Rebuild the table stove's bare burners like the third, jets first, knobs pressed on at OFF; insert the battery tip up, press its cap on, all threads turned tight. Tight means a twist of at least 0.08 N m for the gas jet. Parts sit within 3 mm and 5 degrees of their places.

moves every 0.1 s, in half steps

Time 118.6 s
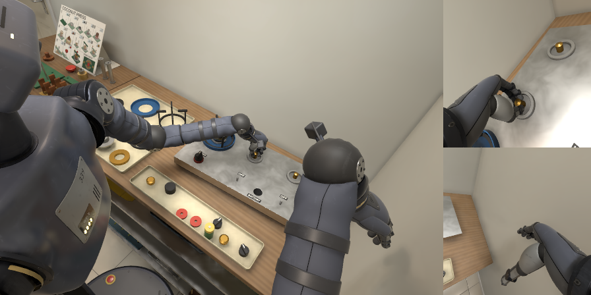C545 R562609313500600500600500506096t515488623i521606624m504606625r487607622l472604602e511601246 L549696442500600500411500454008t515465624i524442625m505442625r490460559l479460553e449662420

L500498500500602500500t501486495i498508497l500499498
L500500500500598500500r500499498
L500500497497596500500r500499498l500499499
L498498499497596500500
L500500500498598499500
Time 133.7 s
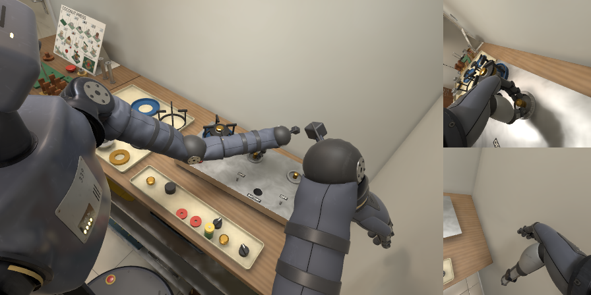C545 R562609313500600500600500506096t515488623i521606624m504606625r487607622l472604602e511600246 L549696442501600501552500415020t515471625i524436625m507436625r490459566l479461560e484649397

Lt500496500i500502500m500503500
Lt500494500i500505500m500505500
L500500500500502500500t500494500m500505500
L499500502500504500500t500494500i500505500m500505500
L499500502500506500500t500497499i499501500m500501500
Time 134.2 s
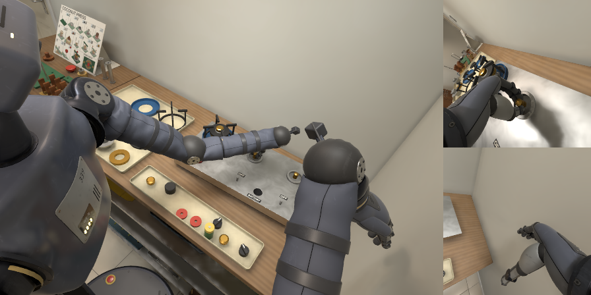C545 R562609312500600500600500506096t515488623i521606624m504606625r487607622l472604602e511600246 L549696442500600501550500413011t515466625i524440626m507441626r490459566l479461560e484650397

L500500500500526500500t501491497i499503499m500503498r500500499l500500499
L500500500500554500500t502485495i498506498m499505497r500500497l501500497
L499500502498578499500t502484494i499508497m499507496
L499500502498594499500t501484494m500508497r500500497l501499497e413554541
L499498502500600500500r500500497
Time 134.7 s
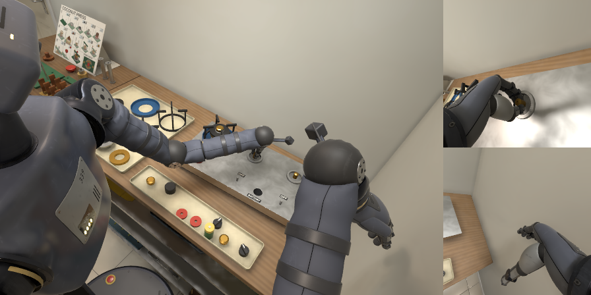C545 R562609312500600500600500506096t515488623i521606624m504606625r487607622l472604602e511601246 L549696442500600500487500401009t516464624i524441625m506441625r490459562l479460556e469661402

L499498502500602500500m500507498l500500498
L499498502498602499500r500500497l500500498
L500498500498602499500e429492572
L500498500500602497500t500484495r500499497l500499498
L500498500498602499500
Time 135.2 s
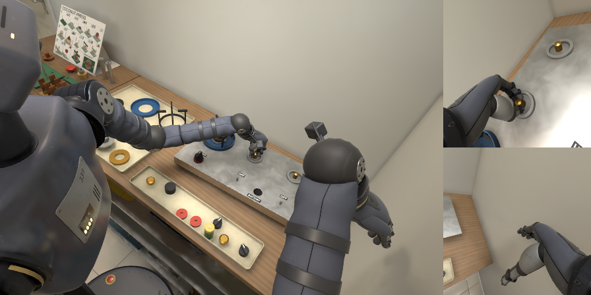C545 R562609313500600500600500506096t515488623i521606624m504606625r487607622l472604602e511600246 L548696442500600500411500455009t515464624i524441625m506441625r490459558l479460553e449662420

L500498500498600499500
L500500500498598499500r500499498l500499498
L500500500497596500500
L500498500497596500500
L501500498498596499500
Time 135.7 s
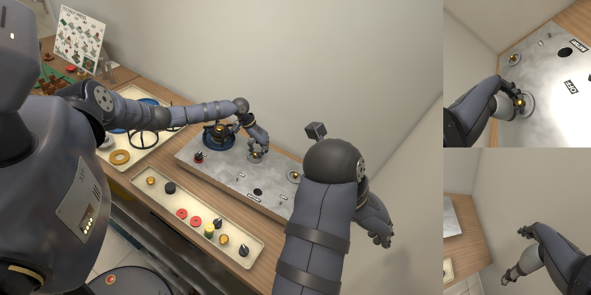C545 R562609313500600500600500506096t515488623i521606624m504606625r487607622l472604602e511601246 L549696443499600499410499544008t515464624i524441625m506441625r490458556l478458551e452650433

L501500498498598499500
L501498498500590500500
L501498498500572500500
L500498497500546500500
L498498496501520498500
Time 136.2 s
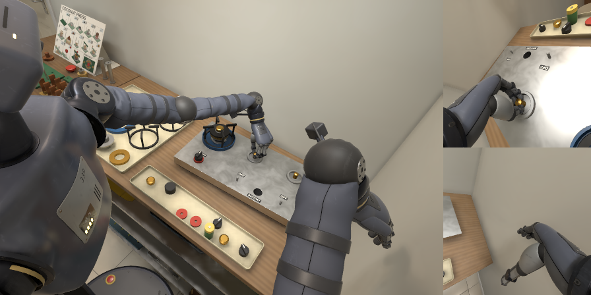C545 R563609313500600500600500506096t515488623i521606624m504606625r487607622l472604602e511601246 L549696443499600499455500589009t515465625i524441625m506441625r490458556l478458551e474635429

hold
hold
hold
L498498499500500500500
hold
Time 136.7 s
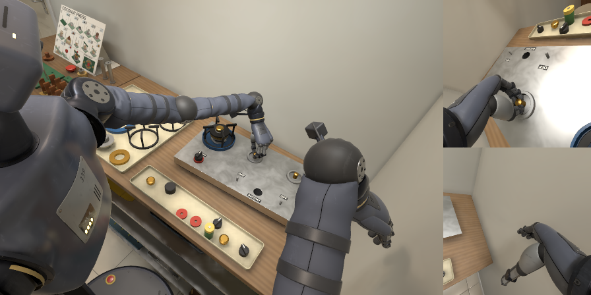C545 R563609313500600500600500506096t515488623i521606624m504606625r487607622l472604602e511601246 L549696443500600499456501590009t515465625i524441625m506441625r490458556l478458551e474635429

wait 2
L500498497502498501500t500490497i499504499m500504498r500499500
L501498498502492501500t500498500i500501500m500501500r500499500
L501500498502470501500t500501500i500499500m500499500r500501500
L498500499502444501500t500502500i500497500m500497500r500501500
L497500500500422500500t500502499i500496500m500496500
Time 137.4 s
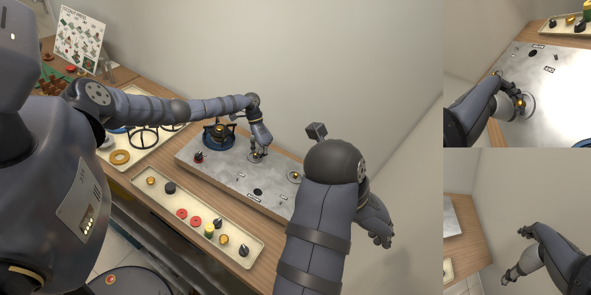C545 R562609312500600500600500506096t515488623i521606624m504606625r487607622l472604602e511601246 L549696443499600500437499578013t514468625i524440625m506440626r490458556l478458551e466641431

L497502500501410498500t501505499i500495500m500495500r500500501l500501501
L498500499501408498500i500498500r500502503
L500498497498408499500t500502500i499499500r500501506l500501504
L501498496498408499500
L501500496500406500500r500500503l501501506e480538470
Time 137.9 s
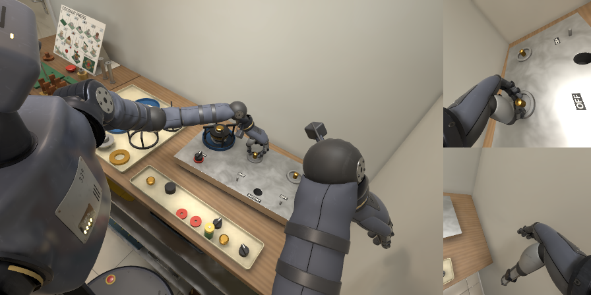C545 R562609312500600500600500506096t515488623i521606624m504606625r487607622l472604602e511601246 L549696442500600499400500503022t515472624i524436625m506435626r491460562l478460554e446652433

L501500498500404500500r500500502
L501500498500404500500r500500502l501501504
L501502498500404500500
L501500498502404501500r499500502l500500501
L501500498500404503500
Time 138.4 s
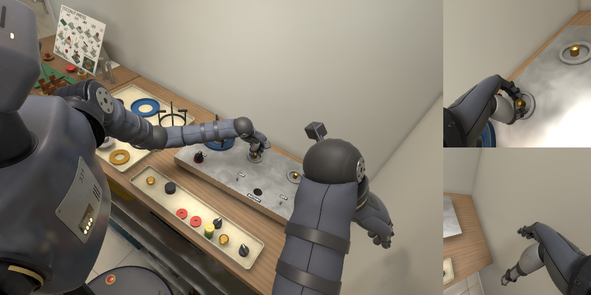C545 R562609313500600500600500506096t515488623i521606624m504606625r487607622l472604602e511600246 L549696442501600499429500429021t515471624i523436625m506435626r491460564l479461559e453662417

L501502498500406503500
L501502498500420503500r500500501
L501500498500440503500
L500500497499466502500
hold
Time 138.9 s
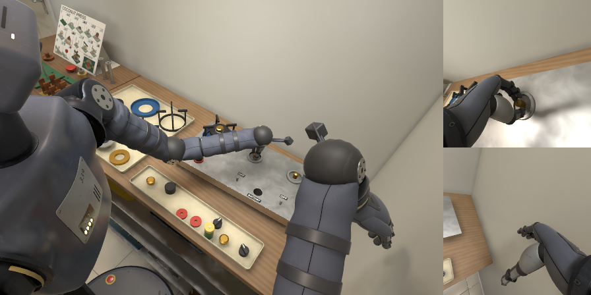C545 R563609312500600500600500506096t515488623i521606624m504606625r487607622l472604602e511600246 L549696442501600500495500400021t515471624i523436625m506435626r490460566l479461560e467660405

L498500499
hold
hold
hold
Lt500495500i500504500m500506500
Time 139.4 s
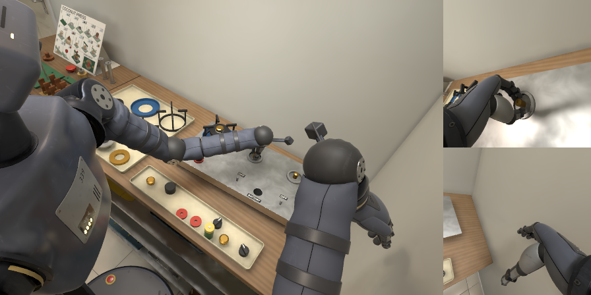C545 R562609313500600500600500506096t515488623i521606624m504606625r487607622l472604602e511601246 L549696442501600500495500400021t515471624i523436625m506435626r490460566l479461560e468660405

L500500500500502500500
L500500500500504500500t500495500i500505500m500506500
L500500500500508500500t500495500i500505500m500506499
L500500500500530500500t500497499i500501500m500502499
L498500499500554500500t501491497i499503499m500504498r500500499l500500499
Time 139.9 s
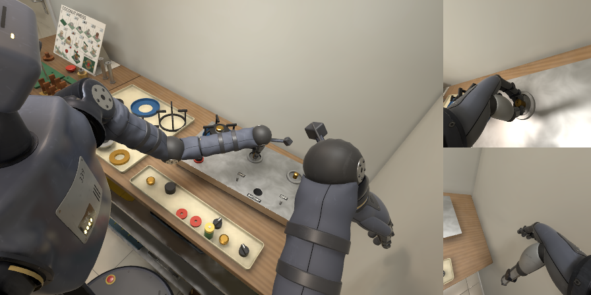C545 R562609312500600500600500506096t515488623i521606624m504606625r487607622l472604602e511601246 L549696442500600500484500401012t515467625i524440626m506441626r490460566l479461560e465661407

L498500499500574500500t501486495i499505498m500506497r500500497l501500497e437510550
L499500502500588500500t501485495i499507497m500508496
L499500502498592499500t500485495i499508497m499509496r500500497l501500497
L500498500498592499500r500500497
L500498500498594499500m500508497l500500498
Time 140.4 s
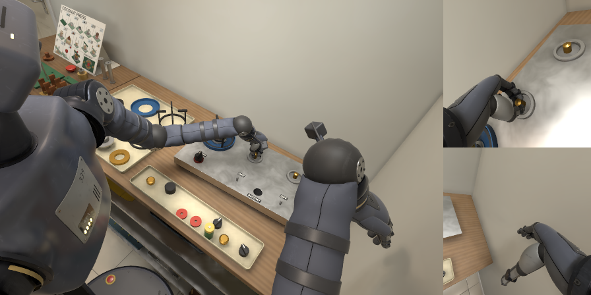C545 R562609313500600500600500506096t515488623i521606624m504606625r487607622l472604602e511601246 L549696442500600500418500443008t517465624i524441625m505442625r490460562l479461556e449660422

L500498500498594499500r500500497l500500498
L500498500498592499500
L500500500498592499500t499485495r500499497l500499498
L500500500498592499500
L500498500500592500500
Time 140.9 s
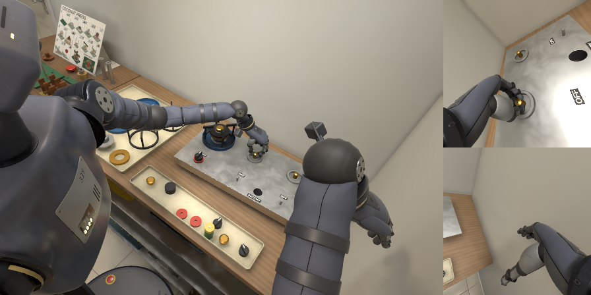C545 R562609313500600500600500506096t515488623i521606624m504606625r487607622l472604602e511601246 L549696443500600500404500527009t516465624i524441625m506442625r490459558l478460553e450649434

L500498500500594500500r500499498l500499498
L501500498498592499500
L501500498498576499500
L501498498500556500500t498485495r499498499l500499500
L500498497502532501500
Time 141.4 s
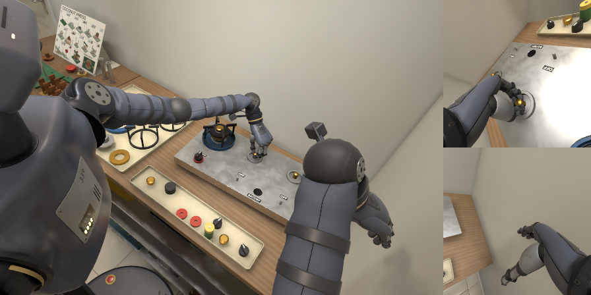C545 R562609313500600500600500506096t515488623i521606624m504606625r487607622l472604602e511601246 L549696443500600499448501585009t516465624i524441625m507442625r490458556l478459551e471637430

L498498499
hold
L498498499500500500500
hold
Lt499488496i499505498m499506497
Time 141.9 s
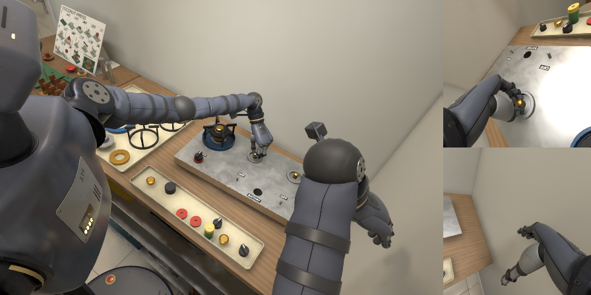C545 R562609313500600500600500506096t515488623i521606624m504606625r487607622l472604602e511601246 L549696443500600500452500588009t515465624i524442625m507442626r489457556l478458551e473636430

L498498499500498500500t500496499i500501500m500502499
L500498500500492500500t500501500i500499500m500499500
L500498500500468500500t500502500i500498500m501498500
L498498499500442500500t500503500i500497500m500497500
L497500500500422500500t500503500i500496500m500496500
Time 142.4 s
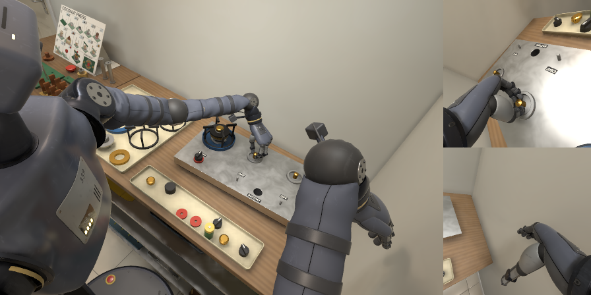C545 R563609312500600500600500506096t515488623i521606624m504606625r487607622l472604602e511601246 L549696443499600500433500574015t515469625i524439625m507439626r489457556l478458551e464642433

L497500500500410500500t500503500i500496500m500495500r500502504l501502503
L500498497500406500500m500497500r500501504l500501503e426548494
L501498496500406500500r500502507l500501504e448552475
L501500496500406500500r500500504
L501500496500404500500r500500503
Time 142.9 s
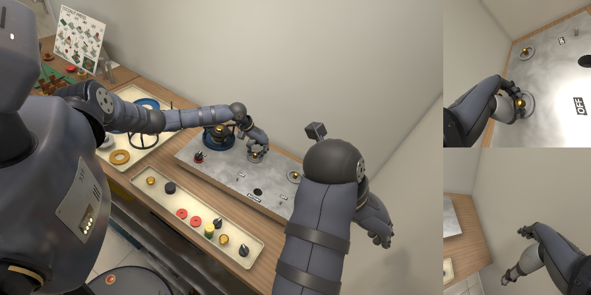C545 R562609312500600500600500506096t515488623i521606624m504606625r487607622l472604602e511601246 L549696442500600499400500496021t515471625i524435625m507435626r490459562l478460556e447654431

L501500498500402500500r500500502l501500502e509542446
L501500498500402500500r500500502
L501500498502400501500r500500502
L501500498502400501500l500500501
L502500497500400503500r500501501
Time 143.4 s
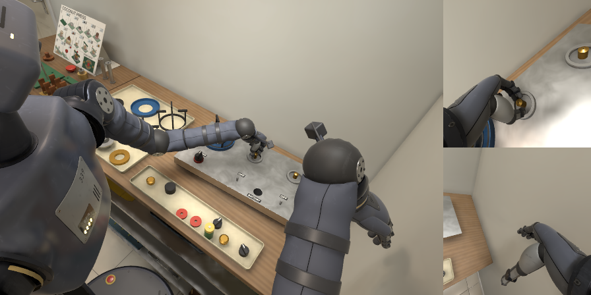C545 R562609313500600500600500506096t515488623i521606624m504606625r487607622l472604602e511601246 L549696443502600499444500417021t515471625i524435625m507435626r490459565l478460558e455663414

L502500497500400503500
L502500497500412503500l501501501
L501500496500432503500
L501500496500458503500
hold
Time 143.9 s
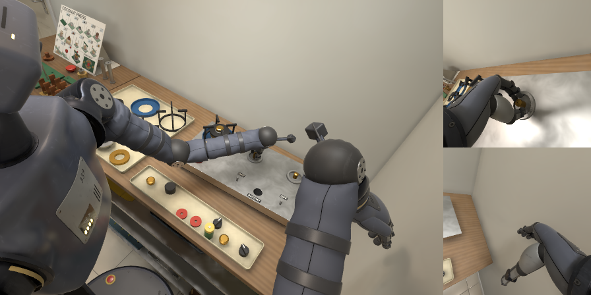C545 R563609312500600500600500506096t515488623i521606624m504606625r487607622l472604602e511601246 L549696442501600500511500401021t515471625i524435625m507435626r490460566l479461559e472659401

Ll500500501
hold
Lt500497500i499501501m500503500
Lt500494500i499504501m500506500
Li500505500
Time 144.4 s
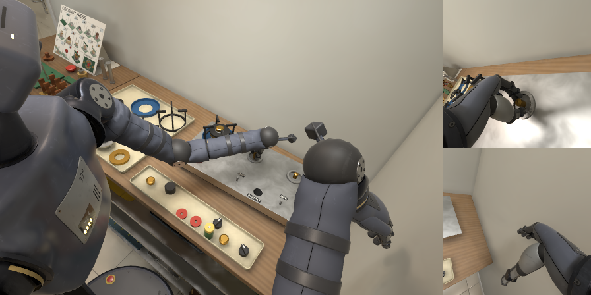C545 R562609313500600500600500506096t515488623i521606624m504606625r487607622l472604602e511601246 L549696442500600500512500401017t515469625i524436626m507438626r490460566l478461560e473659401

L500498500t500495500i500507500m500506500
Lt500500499i500507499m500501499
Lt500496499i500502499m500503498
Lt501487496i499505498m499507497r500500498l501500498
Lt502481494i498507497m499509496r500500497
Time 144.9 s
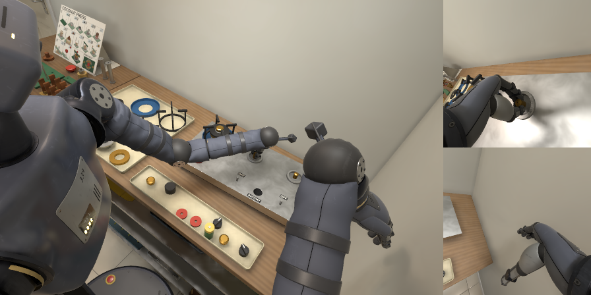C545 R562609313500600500600500506096t515488623i521606624m504606625r487607622l472604602e511601246 L549696442500600500512500401010t515466624i524441626m506441626r490460565l479461559e473658401

Ll501500497
L500498500500520500500t501483494i498508497r500500497
L500500500500550500500r500500497l501500498
L497500500498576499500r500500497l500500498e432524546
L497498500498592499500
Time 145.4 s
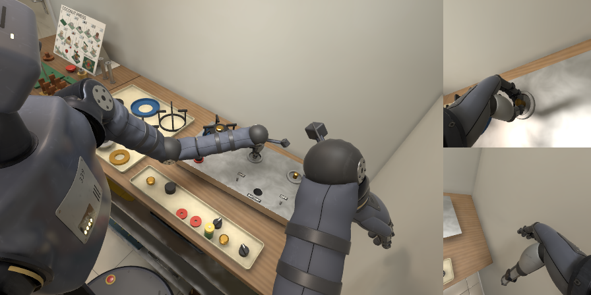C545 R562609312500600500600500506096t515488623i521606624m504606625r487607622l472604602e511600246 L549696442500600500469500405009t516465624i524441625m506441625r490460561l479460555e464662407

L499500502500598500500m500509496r500499497l500500498
L499500502500600500500t501481493i498510497m500510496l500499498
L499500502498600499500t500478492i498511496m500510496r500499498l500499498
L500500500498600499500t499477491i498512495r500499498l500499498
L500500500498598499500t498481493i498511496m500508497
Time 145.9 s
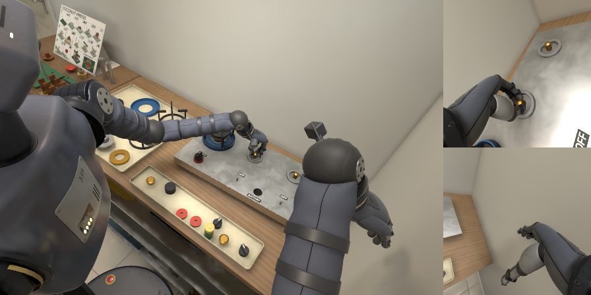C545 R562609313500600500600500506096t515488623i521606624m504606625r487607622l472604602e511601246 L548696443500600500405500469008t519464624i524440625m506443625r490459557l478459552e447659424

L501500498498596499500t496481493m500507497r500499499l500499499
L500498497498584499500t494482493m500506497r500499499l500499499
L501498496498568499500t492481492i498513495r500498499
L501496496498546499500t491480492i498514495
Lt490479491
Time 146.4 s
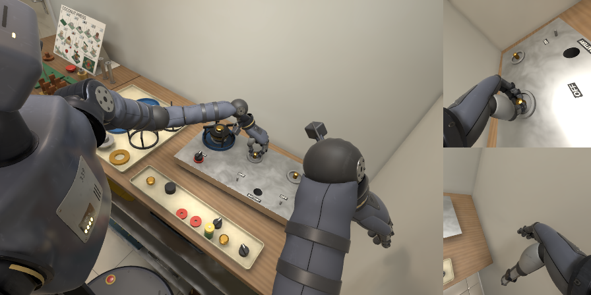C545 R562609313500600500600500506096t515488623i521606624m504606625r487607622l472604602e511601246 L549696443500600499405500530006t523463624i523440626m506446624r490457556l478458551e450650433

L499496494t488480492i498515495
Lt488480491
L500498497500500500500
Lt486480491
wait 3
L500500500500500500500
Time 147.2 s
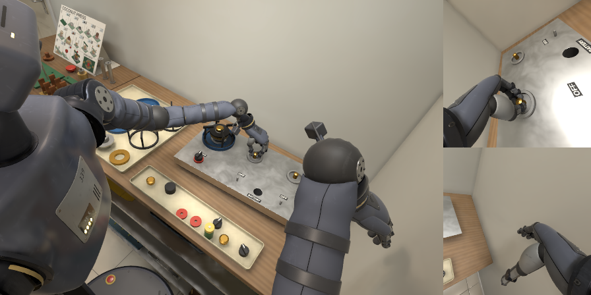C545 R562609313500600500600500506096t515488623i521606624m504606625r487607622l472604602e511600246 L549696443501600500404501529006t522463624i524439626m506446624r490457556l478458551e450650433

hold
Lm501503498
hold
Lt494487495i498510496m500502499
Lt498497499i500502499m500501500
Lt500501500i500499500m500499500
Lt499502500i500498500m500497500
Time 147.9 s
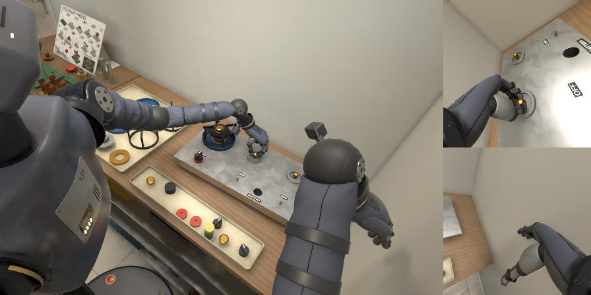C545 R562609313500600500600500506096t515488623i521606624m504606625r487607622l472604602e511600246 L549696443501600500404501529009t523465624i524438626m506445624r490457556l478458551e450650433

Lt499503500i500497500m500495500
Lt498505500i500495500m500492501r500501501l500500501
Lt495508500m500489501r500502504l501502504
Lt494505500i499498499l500501503
Lm500497500r500501506l501502505
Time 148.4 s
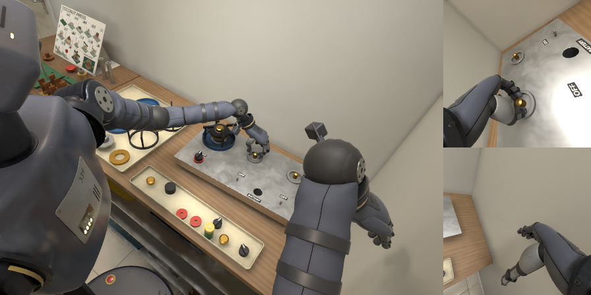C545 R562609312500600500600500506096t515488623i521606624m504606625r487607622l472604602e511600246 L549696443501600500404501529025t518472624i524433625m506433625r490459560l478460554e450650433

Lt497500500l500500503
Lr500501504l500500503
Li500501500r500501503l500500502
Lt499500500r500500502
Lr500500502l501501502
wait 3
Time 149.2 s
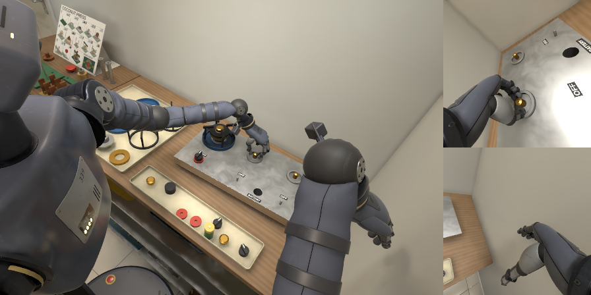C545 R562609313500600500600500506096t515488623i521606624m504606625r487607622l472604602e511600246 L549697443501600500404501529024t515472624i523434625m506434625r491460566l479461560e450650433

L498498499499502502500
hold
hold
L500486497
L500472497
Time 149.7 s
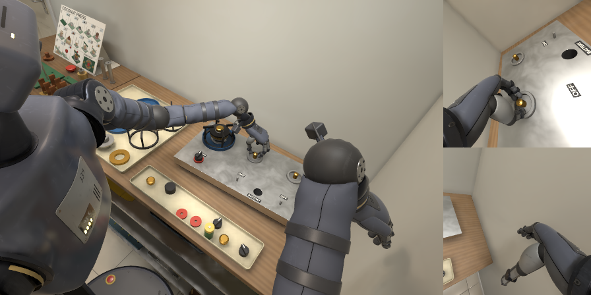C545 R562609313500600500600500506096t515488623i521606624m504606625r487607622l472604602e511600246 L549694443500600499405500530024t515472624i523434625m506434625r491460566l479461560e450650433

L500466497
L500466497
L500470500
L499478502
L500488500
